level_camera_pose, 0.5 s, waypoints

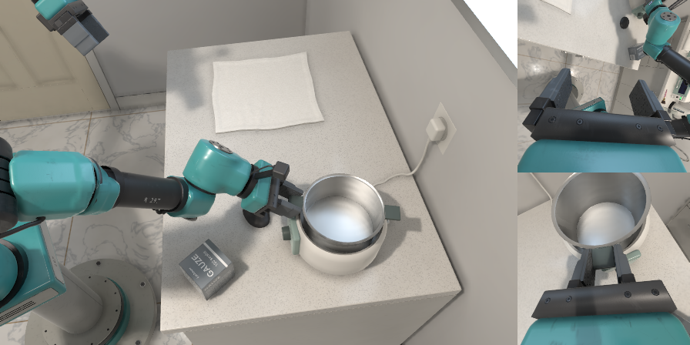R 40 688 416, 82 57 -12, -14 0 -99, 32. L -354 469 676, 55 79 -28, 16 -43 -89, 94. Camera 806, -3 81 58, 100 4 0
R510672354582557488486500401032 L411617419555579472516457411094

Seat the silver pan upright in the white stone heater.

R510673354582557488486500401054
